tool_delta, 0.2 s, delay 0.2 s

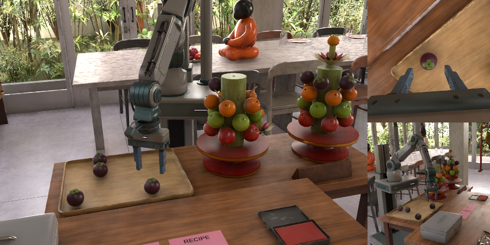R -110 497 913, 0 100 0, -94 0 33, 64. Base. Camera 590, -1 37 93, 100 2 0

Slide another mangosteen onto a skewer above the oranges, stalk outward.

R500501531500500500500 B500500500
